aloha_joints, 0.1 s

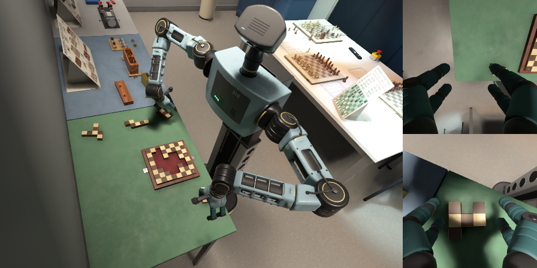R joints 69 90 -126 124 70 -72 -62, 126 -386 65, -51 -10 -86, -21 98 1, 86, tips 19 -51 131, 19 51 131, -19 51 131, -19 -51 131. L joints 96 76 -104 129 -94 83 -50, 366 270 243, 0 0 -100, -22 -97 0, 59, tips 19 38 131, 19 -37 131, -19 -38 131, -19 38 131. Torso joints 793. Base. Camera 737 450 1101, -49 -42 -76, -79 59 18
[1.681, 1.331, -1.821, 2.260, -1.641, 1.442, -0.866, 0.53, 0.019, 0.038, 0.131, 0.019, -0.037, 0.131, -0.019, -0.038, 0.131, -0.019, 0.038, 0.131, 1.213, 1.562, -2.191, 2.157, 1.228, -1.265, -1.083, 0.77, 0.019, -0.051, 0.131, 0.019, 0.051, 0.131, -0.019, 0.051, 0.131, -0.019, -0.051, 0.131, 0.793, 0.000, 0.000, 0.000]

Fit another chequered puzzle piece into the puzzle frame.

[1.681, 1.331, -1.821, 2.260, -1.642, 1.443, -0.866, 0.53, 0.019, 0.037, 0.131, 0.019, -0.038, 0.131, -0.019, -0.039, 0.131, -0.019, 0.039, 0.131, 1.205, 1.570, -2.194, 2.150, 1.214, -1.265, -1.101, 0.78, 0.019, -0.052, 0.131, 0.019, 0.051, 0.131, -0.019, 0.051, 0.131, -0.019, -0.051, 0.131, 0.793, 0.000, 0.000, 0.000]
